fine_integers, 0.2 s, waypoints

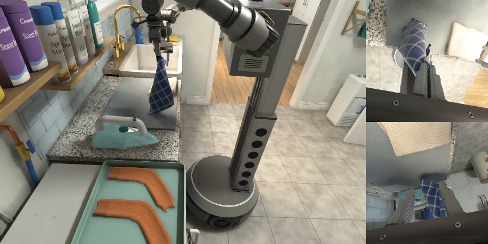R 468 -148 194, -4 67 -74, -100 -5 0, 44. L 454 93 343, -4 -18 -98, 6 -98 18, 2. Base. Camera 300 1041 681, 2 -80 -61, -100 -6 5
46778,-14780,19444,-18445,17529,7135,4441,45397,9310,34268,29610,762,-718,243,0,0,0

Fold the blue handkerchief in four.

46783,-14776,19443,-18444,17528,7135,4441,45394,9311,34274,29604,761,-720,0,0,-1,4
